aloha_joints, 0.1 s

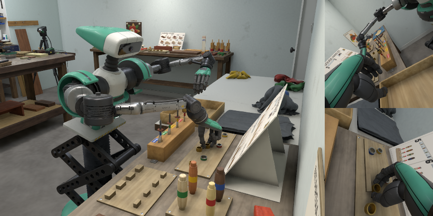R joints 112 38 -98 91 101 -50 -10, 597 -41 24, 0 0 -100, 50 87 0, 18, tips 15 29 125, 24 63 126, 7 63 126, -10 40 66, -22 39 60. L joints 71 91 -42 106 147 -80 -68, 427 291 149, 3 -34 -94, -8 94 -34, 34, tips 15 -22 125, 21 -71 125, 4 -71 126, -12 -72 122, -27 -74 109. Torso joints 136. Base. Camera 901 -1038 524, -43 84 -32, 89 45 0
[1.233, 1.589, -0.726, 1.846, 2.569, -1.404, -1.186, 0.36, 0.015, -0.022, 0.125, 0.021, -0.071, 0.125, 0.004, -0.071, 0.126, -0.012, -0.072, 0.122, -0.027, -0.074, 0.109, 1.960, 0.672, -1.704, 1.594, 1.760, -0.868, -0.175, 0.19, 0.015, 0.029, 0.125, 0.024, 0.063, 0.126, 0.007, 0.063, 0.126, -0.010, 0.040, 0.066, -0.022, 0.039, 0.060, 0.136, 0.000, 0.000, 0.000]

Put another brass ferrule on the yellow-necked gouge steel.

[1.233, 1.588, -0.726, 1.846, 2.568, -1.404, -1.186, 0.36, 0.015, -0.022, 0.125, 0.021, -0.072, 0.125, 0.004, -0.071, 0.126, -0.012, -0.072, 0.122, -0.027, -0.075, 0.109, 1.960, 0.672, -1.704, 1.593, 1.760, -0.868, -0.175, 0.03, 0.015, 0.034, 0.123, 0.023, 0.061, 0.125, 0.006, 0.060, 0.124, -0.010, 0.041, 0.066, -0.021, 0.039, 0.059, 0.136, 0.000, 0.000, 0.000]
